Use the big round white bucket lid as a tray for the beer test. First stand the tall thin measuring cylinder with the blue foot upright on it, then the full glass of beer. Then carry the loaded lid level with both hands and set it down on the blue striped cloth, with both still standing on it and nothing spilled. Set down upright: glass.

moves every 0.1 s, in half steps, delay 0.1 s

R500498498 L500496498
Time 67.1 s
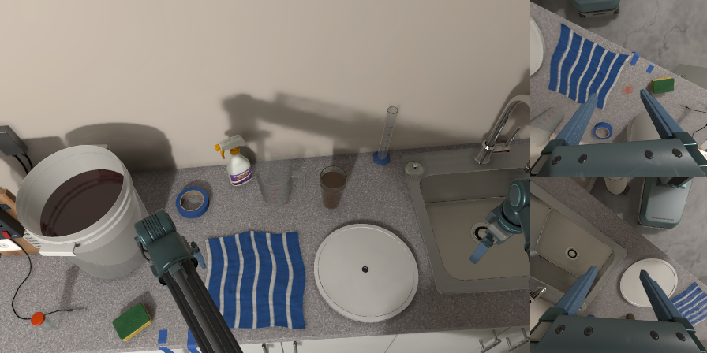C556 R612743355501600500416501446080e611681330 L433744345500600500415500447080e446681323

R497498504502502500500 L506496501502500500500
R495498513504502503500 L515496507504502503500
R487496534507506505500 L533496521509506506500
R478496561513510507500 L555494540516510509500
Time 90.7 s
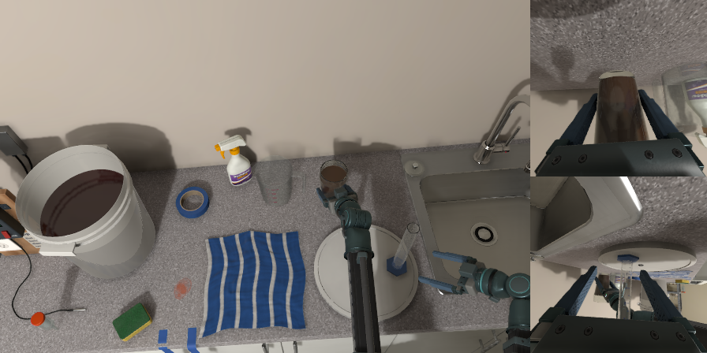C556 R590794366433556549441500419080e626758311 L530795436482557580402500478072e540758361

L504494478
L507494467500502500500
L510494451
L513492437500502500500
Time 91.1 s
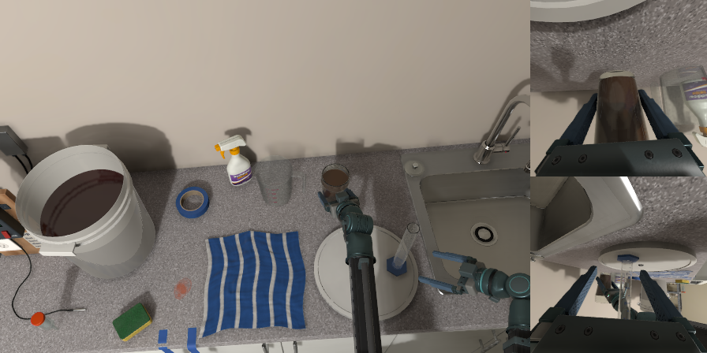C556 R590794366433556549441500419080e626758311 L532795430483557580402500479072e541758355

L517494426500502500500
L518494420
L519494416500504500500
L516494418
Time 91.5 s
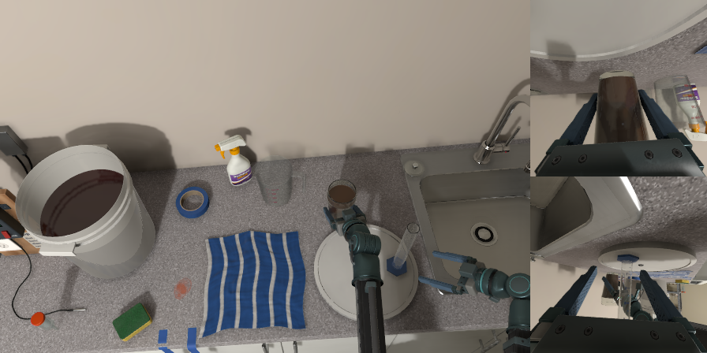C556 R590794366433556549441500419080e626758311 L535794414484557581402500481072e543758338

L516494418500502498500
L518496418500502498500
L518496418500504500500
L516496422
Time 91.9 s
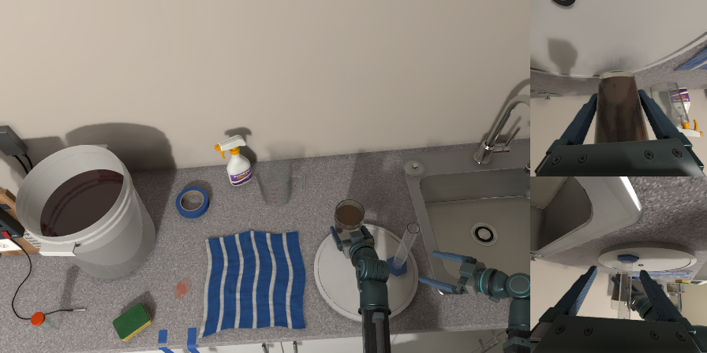C556 R590794366433556549441500419080e626758311 L539794397486557581401500483072e545758321

L514496431500502500500
L512496441500502500500
L509496455
L506496469
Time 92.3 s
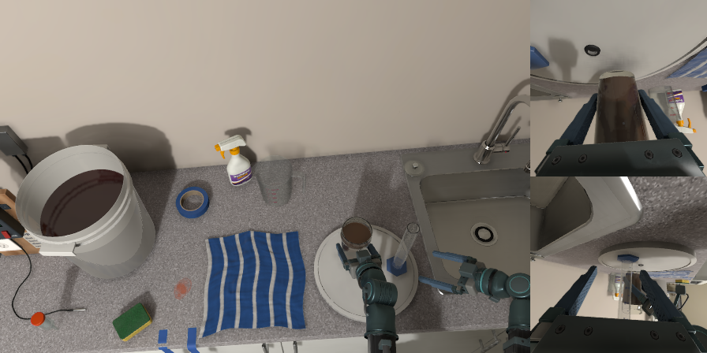C556 R590794366433556549441500419080e626758311 L542794384487557581401500484072e546758309

L504496482
L502496490
hold
hold
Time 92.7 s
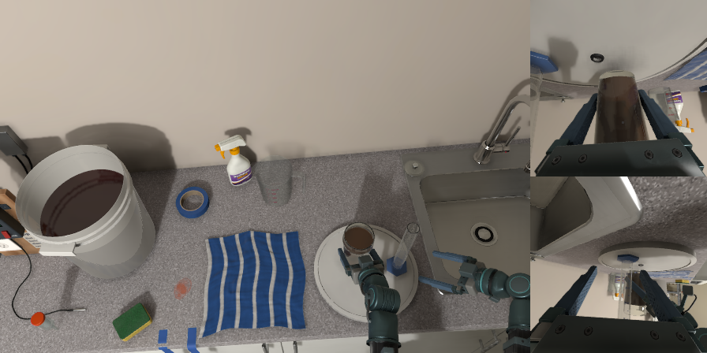C556 R590794366433556549441500419080e626758311 L543794382487557581401500484072e547758307

L499494496
hold
hold
hold
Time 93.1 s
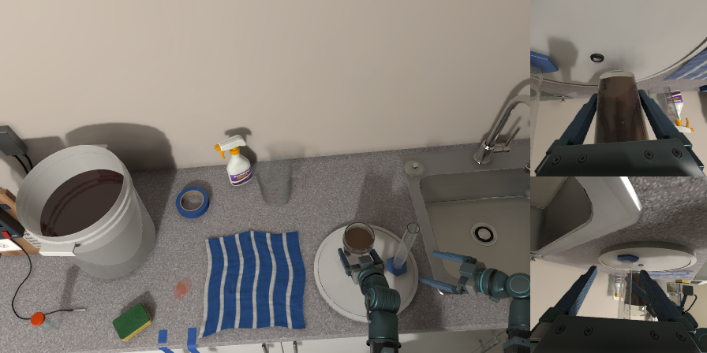C556 R590794366433556549441500419080e626758311 L542794382487557581401500484072e547758307

R499500496 L499500496
R499512496e500516500 L499510496e498516498
R498524498e500528500 L499522496e498528498
R498524498e500528500 L501522496e498528498
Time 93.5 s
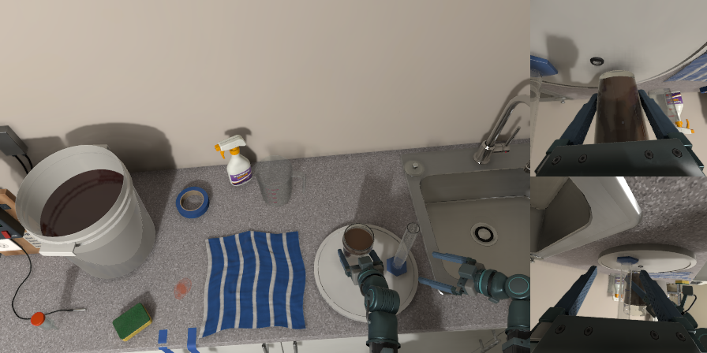C556 R590797366433556549441500419080e626761311 L542797382487557581401500485072e547761307

Re500516500 L501510496e498516500
Le498504500
hold
R500498498
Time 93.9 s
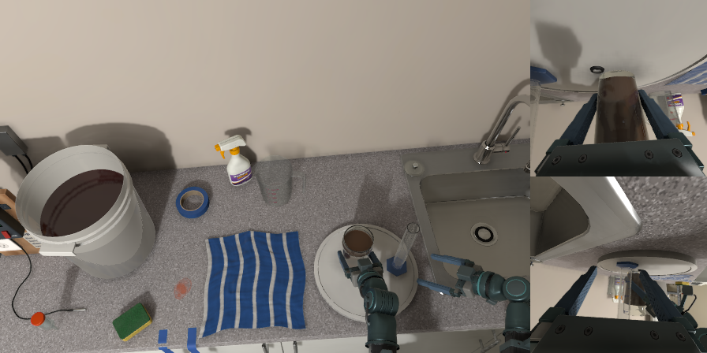C556 R590798366433556549441500419080e626763311 L542799382487557581401500485072e547763307

hold
L499500496498500500510
hold
hold
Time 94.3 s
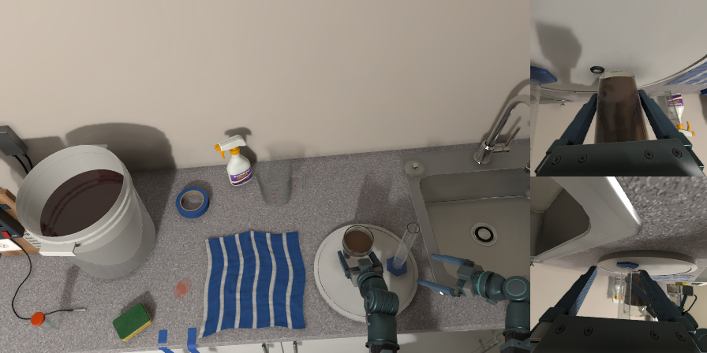C556 R590798366433556549441500419080e626763311 L542799382487557581401500485074e547763307

hold
hold
L499498494
L501498486
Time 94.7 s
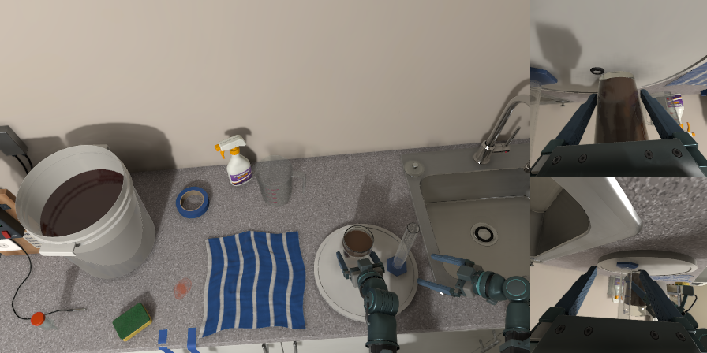C556 R590799366433556549441500419080e626763311 L542799382487558581401500485080e547763306

L504498470
L507496456
L507496446
L507498446
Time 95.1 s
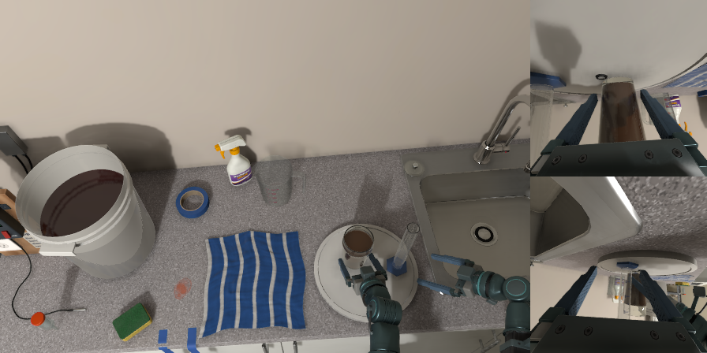C556 R590799366433556549441500419080e626763311 L544799374487557581401500485080e548763298

L504498458
L504498472
L503498486
L501498494
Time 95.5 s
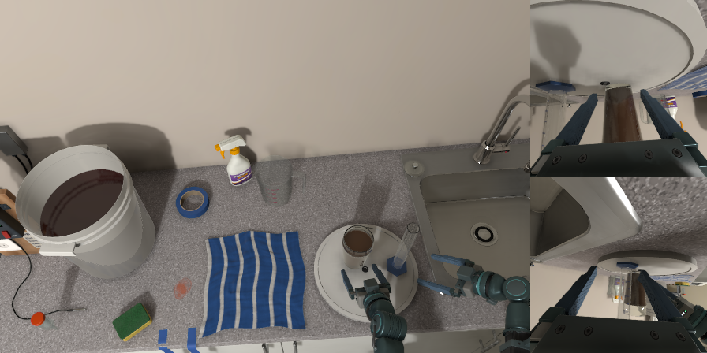C556 R590799366433556549441500419080e626763311 L545799367487558581401500485080e548763292

hold
hold
hold
hold
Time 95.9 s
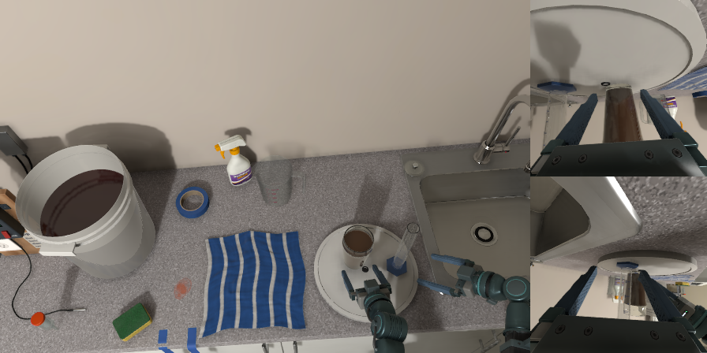C556 R590799366433556549441500419080e626763311 L545799367487558581401500485080e548763292

hold
hold
R498494498 L500494500
R498482498e500488500 L500482500e498488500
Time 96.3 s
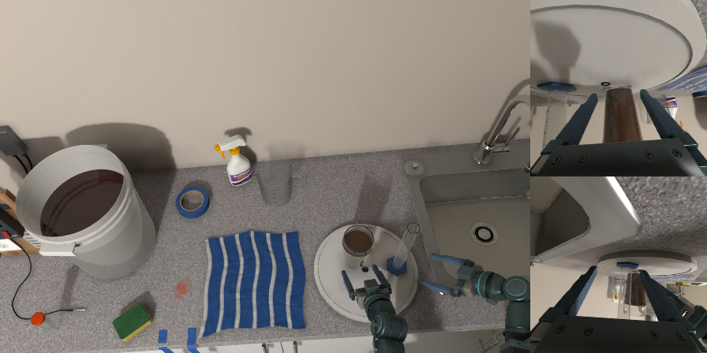C556 R590798366433556549441500419080e626763311 L545799367487557581401500485080e548763292

R500466498e500470500 L498466498e498470500
R500450498e502458500 L498450498e498458498
R498442498e502456498 L498442498e499456494
R498440498e503456496 L500440498e499456494
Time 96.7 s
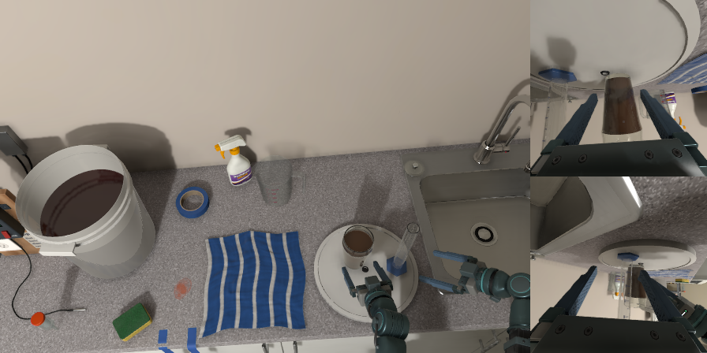C556 R590790366432555549441500419080e626755311 L545791368487557581401500485080e548755292

R498442498e502456498 L498442498e499456496
R498446498e502456498 L498446498e498456498
R498450498e500456500 L498450498e498456500
R498462498e497456504 L500460498e499456504
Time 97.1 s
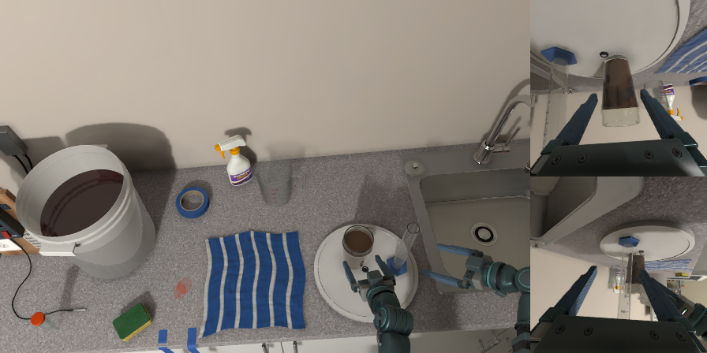C556 R590779366432555549441500419080e626745311 L545780367487556582401500485080e548745292

R498478498e498474502 L500478498e499474504
hold
hold
hold
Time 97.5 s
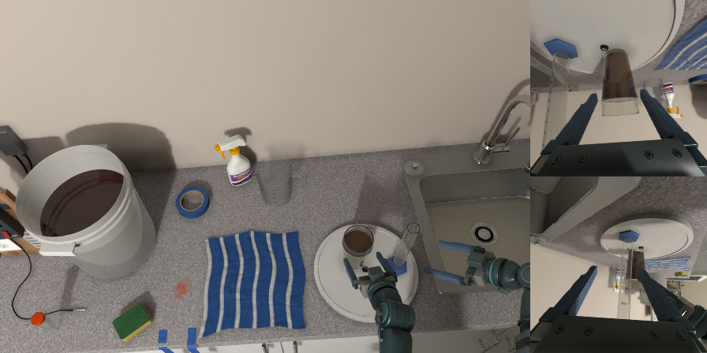C556 R590777366433556549441500419080e626742311 L545778368487558581401500485080e548742292

L498496498
hold
R502502500498500500500 L500500492498500498500
R503508507495500497500 L501508484495500497500
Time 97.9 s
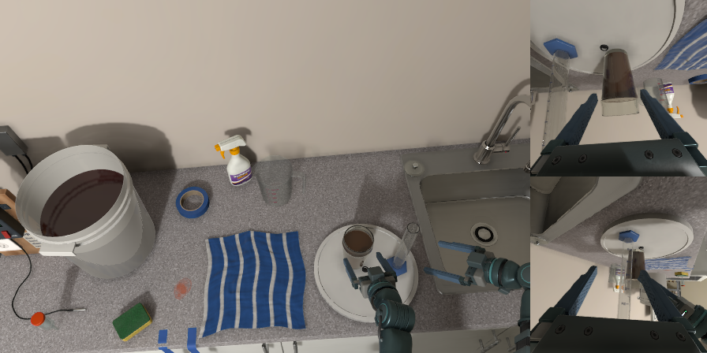C556 R590777366433556548441500419080e626742311 L545778367488558581401500485080e548742292

R504522519485502493500 L502522468487496491500
R506538532478504487500 L503536454480494486500
R508544542473502484500 L498542451475492483500
R505546546471502484500 L491542455473492480500
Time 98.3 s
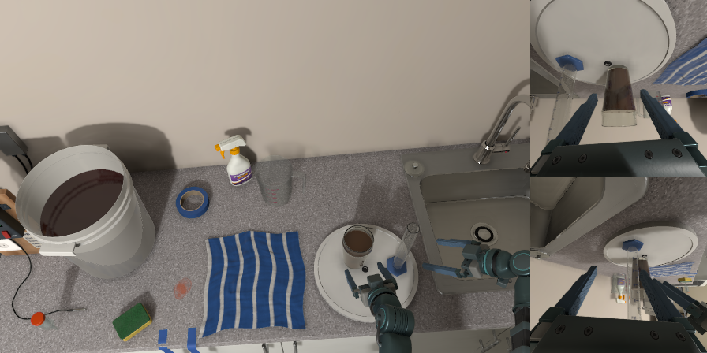C556 R591785372439568540440493420080e625742323 L545785359490569572402507480080e547742290

R502544549469500484500 L483542464473492480500
R498538549469500484500 L475538473474494478500
R492534549468500486500 L471534482474494478500
R487528546468498486500 L467530489474496476500
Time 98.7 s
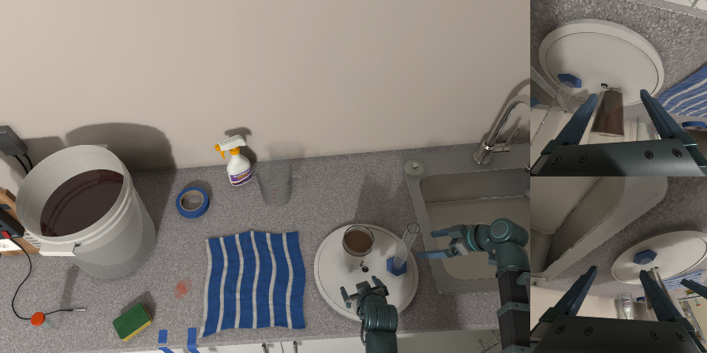C556 R591794384448583522438482424080e621742345 L540794353499583556405517473080e539742293

R480524541468496486500 L462524496474496476500
R475520536468496486500 L459520502476496477500
R467514530468494486500 L458514506476496475500
R461508523468492486500 L458510508476498475500
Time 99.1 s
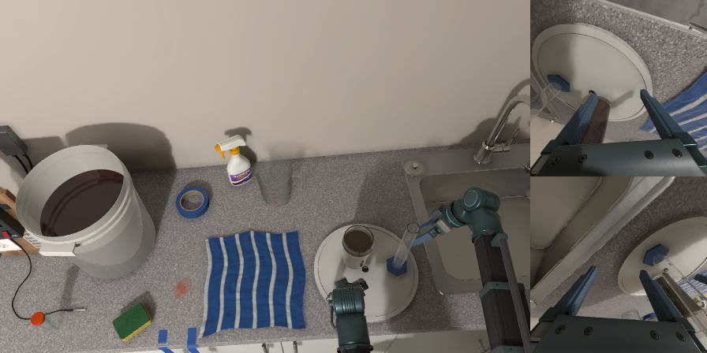C556 R586799392457590500438470428080e612742368 L532799354514591540411529466080e525742304

R455504513470490486500 L458504508478500475500
R450498504470490486500 L462498505479500473500
R448494496472490488500 L469494500480500476500
R451490490477490491500 L478492498484502480500
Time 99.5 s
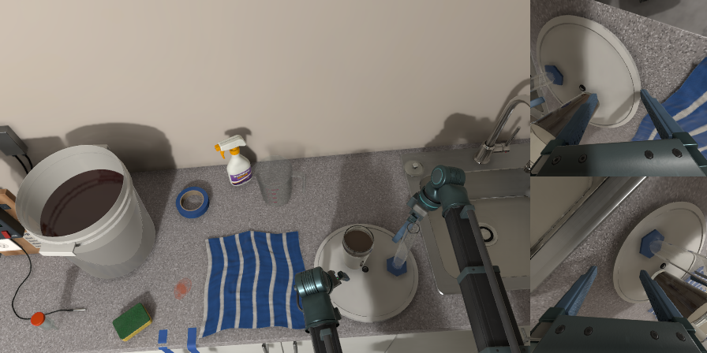C556 R575799394468592476439461431080e598742384 L524799355531592525417539460080e509742315

R467492489485492493500 L487492495488502487500
R483492493493496496500 L495494497493502493500
R493494496
L498496498
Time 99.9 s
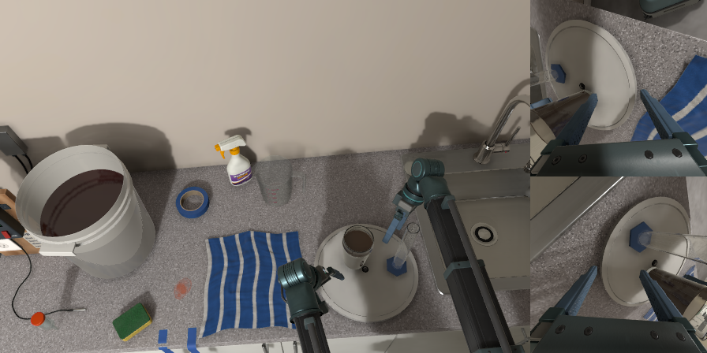C556 R570799393472591468440458432080e592742388 L522799355538591519419542459080e504742319

R498496498500500500500
hold
hold
hold
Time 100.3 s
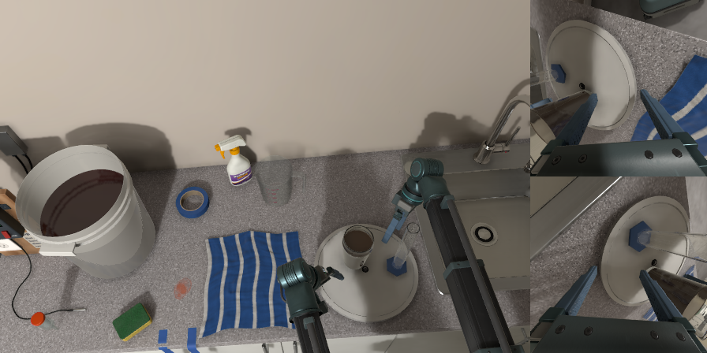C556 R570799393472591468440458432080e591742388 L522799355538591519419542459080e503742319

hold
R502496498
hold
L501496496
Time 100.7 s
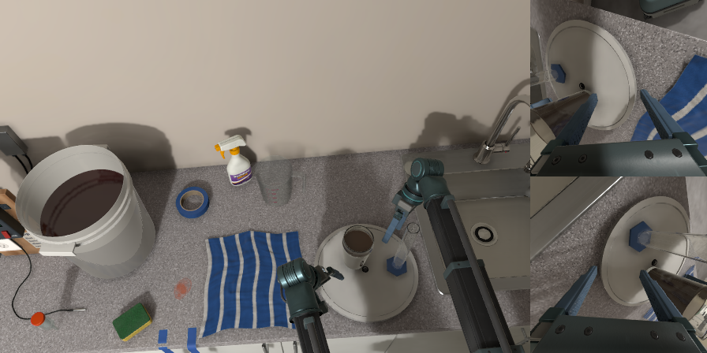C556 R571799393472591468440458432080e592742388 L522799355538591519419542459080e504742319

hold
L500496498
R500498498 L500500498
R500508498e500512502 L500510498e500512500
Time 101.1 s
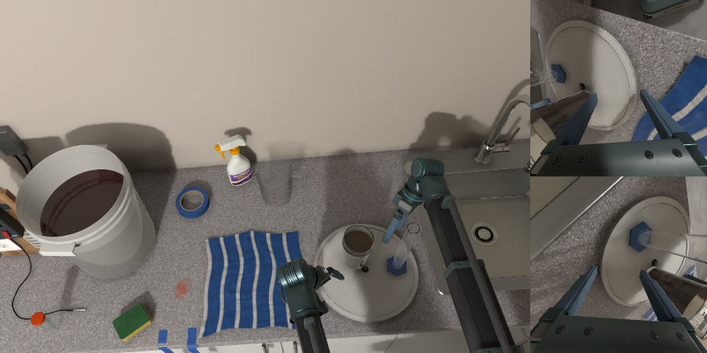C556 R571799393472591468440458432080e592742388 L522799355538591519419542459080e504742319

R500520498e500524500 L500520498e498524500
R498522498e500526500 L498522498e498526500
R498512498e500516500 L498512498e498516500
hold
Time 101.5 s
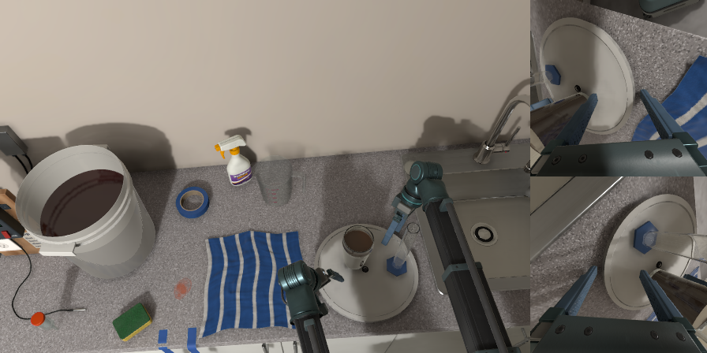C556 R571803393472591468440457432080e592746388 L522803355538591519419542459080e504746319

R501496496
hold
hold
R499496496 L502498498500498500500
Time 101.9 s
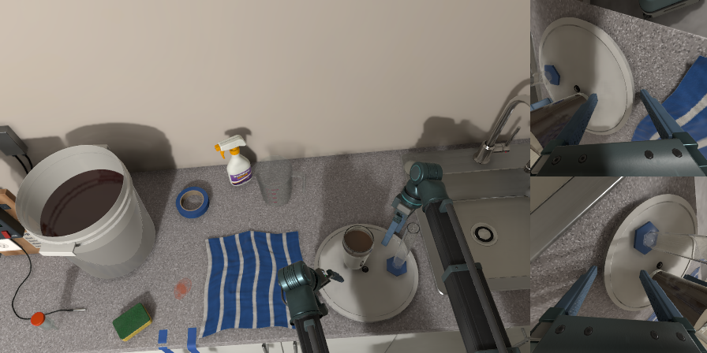C556 R571803393472591468440458432080e592746388 L522803355538591519419542459080e504746319

R495496493500502500500 L506498499
R492496488 L512498502500498500500
R489496484500502500500 L516498503500496500500
R485496483500502500500 L517496507
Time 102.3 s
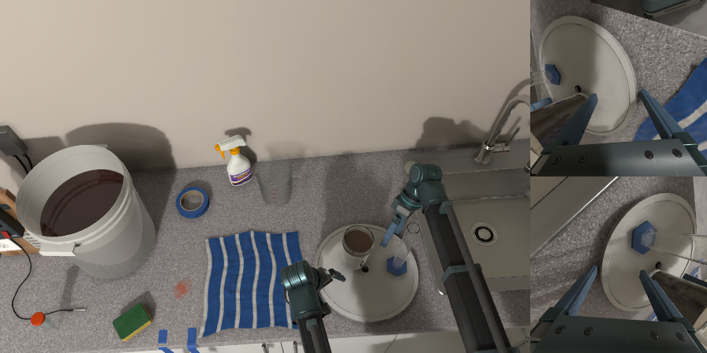C556 R569803391472591468439458433080e591746386 L525803356537591519420542457080e506746319

R483496484 L518496510
R483496484 L518496512
R477496481 L524496515
R475494481 L523496517
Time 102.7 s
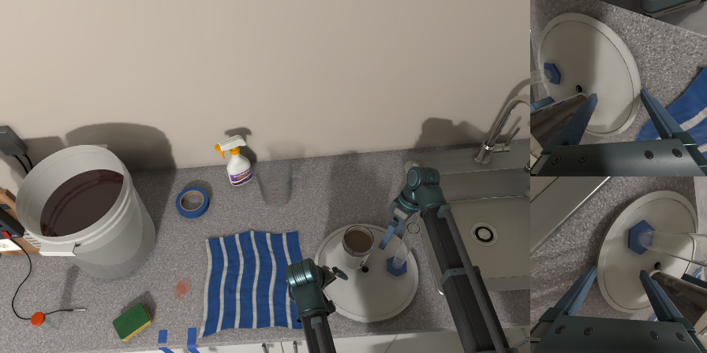C556 R568804390474592471438461432080e589746384 L526804357534592518419538455080e508746321

L525494517
R475492481
hold
hold
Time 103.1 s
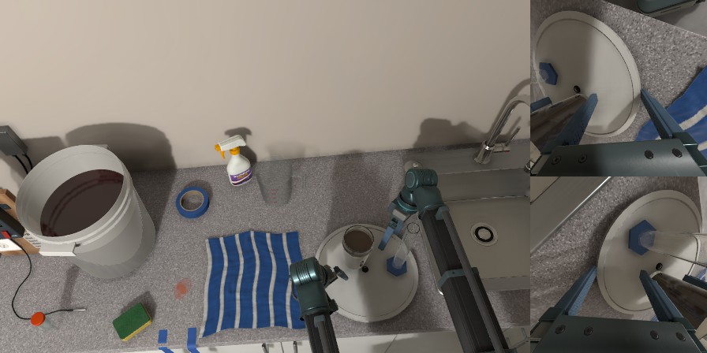C556 R568804390476593473437464431080e588746384 L526804357532593518419536454080e509746321

hold
L525488517
R475478481e502492498 L525478517e498492502
R475462481e502474498 L525462517e498474502
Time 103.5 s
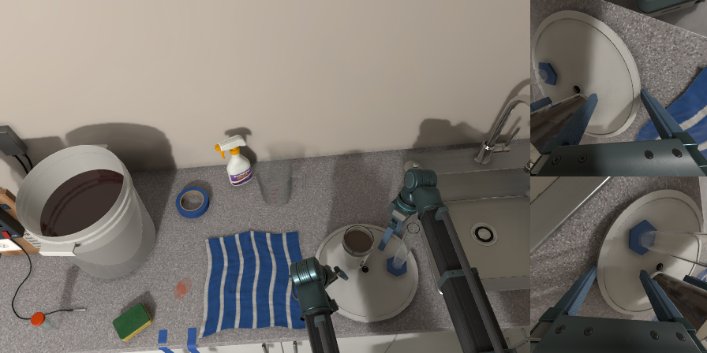C556 R568804390476593473437464431080e588746383 L526804357532593518419536454080e509746321

R476440479e504460501 L526442513e496460501
R476426475e502452502 L527428507e498452500
R476428477e500452502 L527430509e498452502
R473438480e496454497 L526440511e503454505
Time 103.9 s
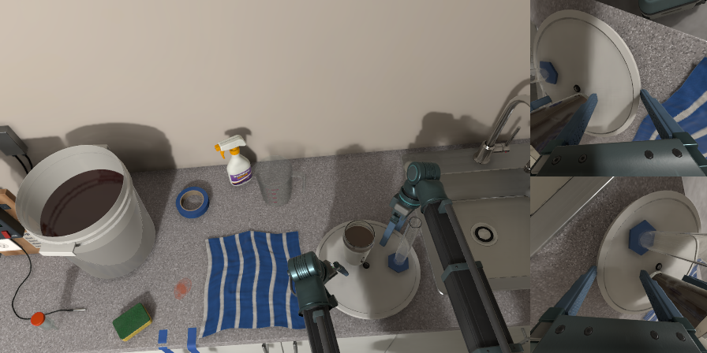C556 R569795390475592471437462432080e588736384 L525795357533593518419537454080e509736321

R473454480e495468497 L526454513e503468507
hold
hold
hold
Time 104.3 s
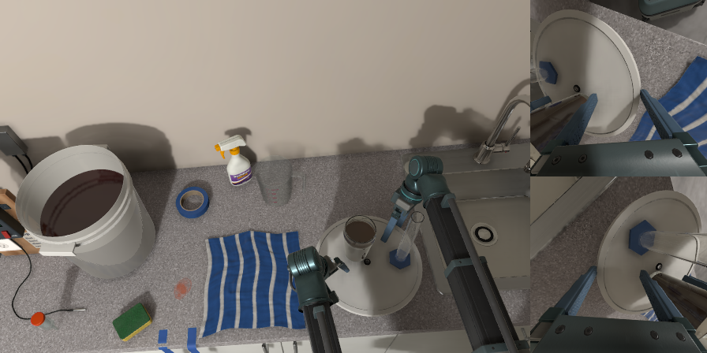C556 R569791391476593471437462432080e588732384 L525791357532593518419537454080e509732321

hold
L524484511
R472484478 L522484511
R464484478 L516484511
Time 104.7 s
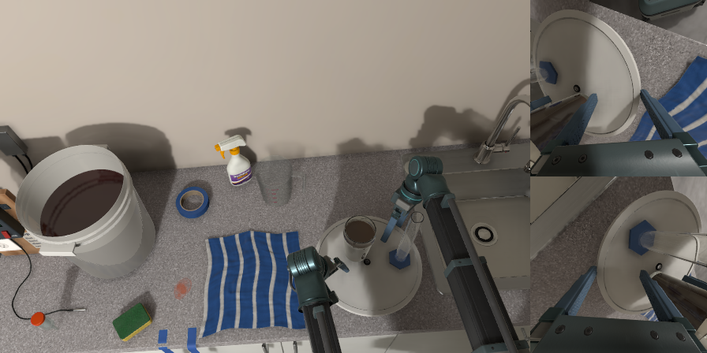C556 R568791390475593471437462432080e588732383 L525791357533593518419537454080e509732321

R455484479 L508484510
R443484478 L496484509
R433484476 L484484509
R421484476 L472484509
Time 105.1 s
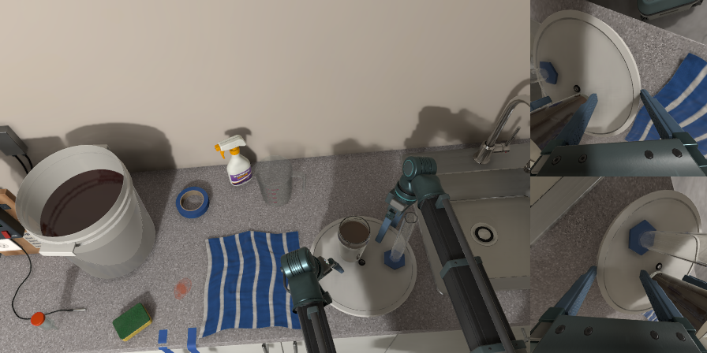C556 R562791390475593471437462432080e583732383 L519791357533593518419537454080e504732321

R413484477 L464484509
R405484477 L456486507
R401484476 L451486509
R399484476 L449484508
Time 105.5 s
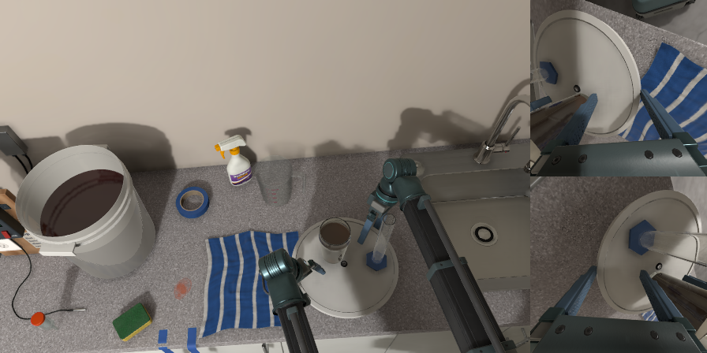C556 R548791389475593471437462432080e571732383 L505791356533593518419537454080e491732321

R398484478 L450484506
R400484478 L452484507
R401484476 L451486509
R401484476 L449486508
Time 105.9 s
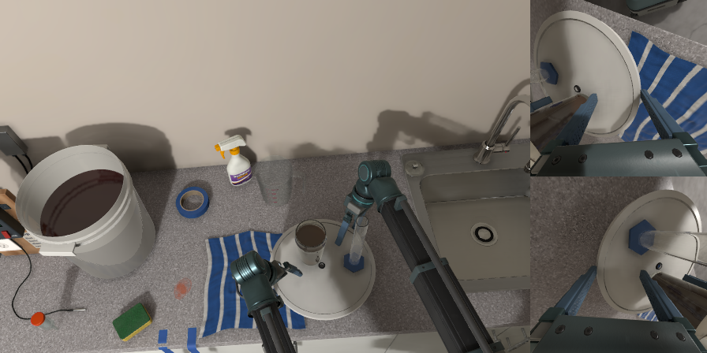C556 R532791389475593471437462432080e557732383 L489791355533593518419537454080e478732321

R401484476 L450486506
R401484476 L450484506
R400484478 L449484508
R400484478 L449486508
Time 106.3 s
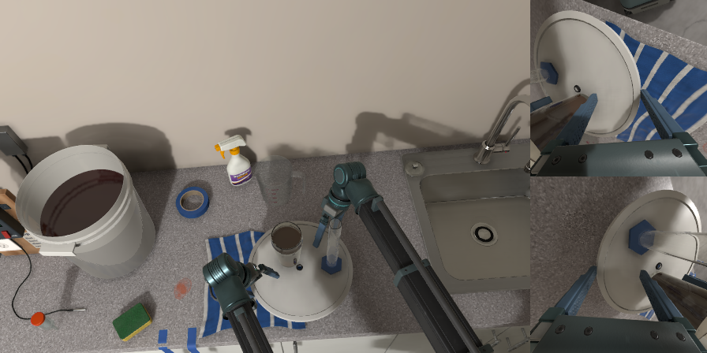C556 R516791388475592471437462432080e543732383 L473791355533593518419538454080e463732321

R400484478 L449486508
R403484477 L452486507
R403484477 L452484507
R405484477 L454484507
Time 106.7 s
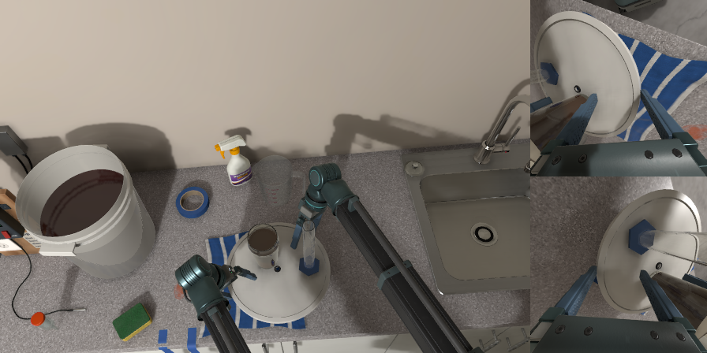C556 R500791387475592471437462432080e528732383 L457791354533593518419538454080e449732321

R411484478 L459486510
R421484478 L469486510
R431484478 L480486510
R443484478 L492484509
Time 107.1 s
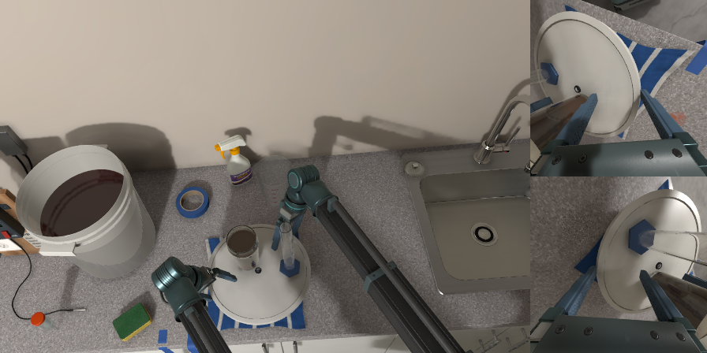C556 R487791386475592471437462432080e517732384 L445791353533593518419538454080e438732321

R455484479 L502484511
R465484479
L520486512
hold
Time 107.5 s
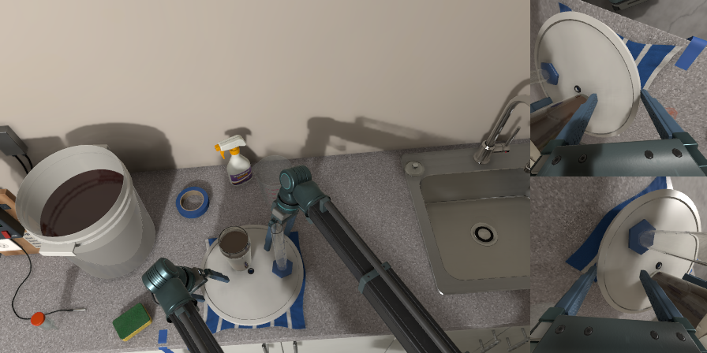C556 R484791386475592471437462432080e515732384 L441791353533593518419538454080e435732321

hold
hold
R477490481 L526490511
R477502481e492518500 L526502511e503518507
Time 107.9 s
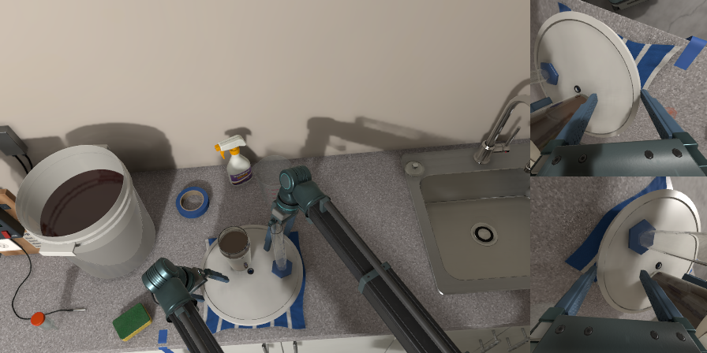C556 R484791386475592471437462432080e515733384 L441791353533593518419538454080e435733321

R477520481e490532498 L526520513e503532507
R478532479e491542496 L526534513e504542509
R478536479e491546496 L526536513e506546509
R480530480e492544498 L526530513e503544507
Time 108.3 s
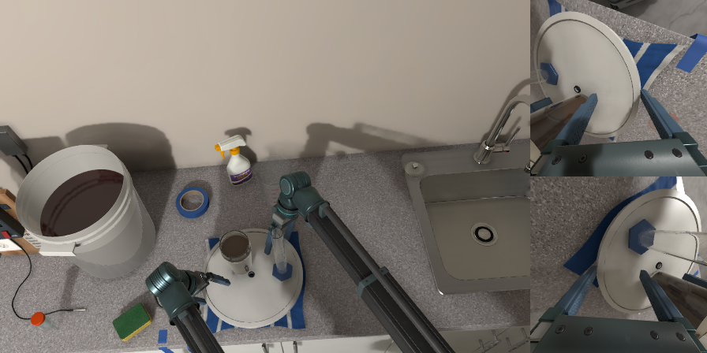C556 R484800386475593472437462432080e514741383 L441800353533593518419537454080e435741321

R479518482e494534501 L526518513e501534506
hold
L526486511
hold
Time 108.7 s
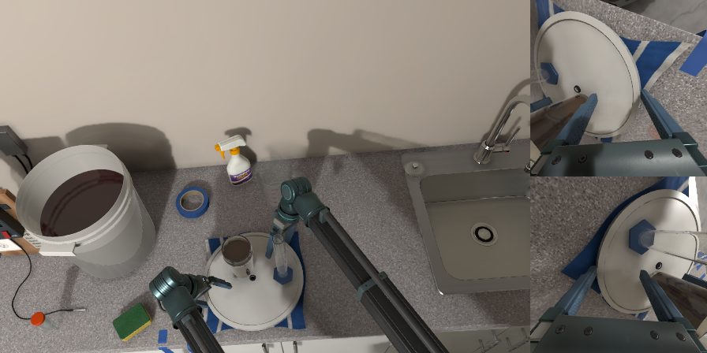C556 R484804386475592471437462432080e514745384 L441804353533593518419538454080e435745321

R477486481
hold
hold
R481486484 L522486511
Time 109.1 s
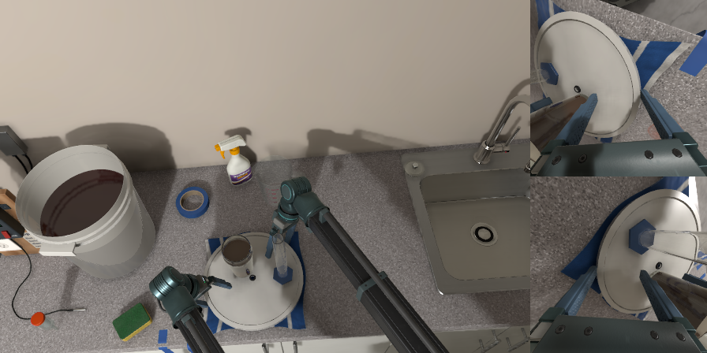C556 R484804386475592471437462432080e514745383 L441804353533593518419538454080e435745321

R484486489 L517486507
R496486501 L502486500
R509486514 L485488491
R529488528 L465488479
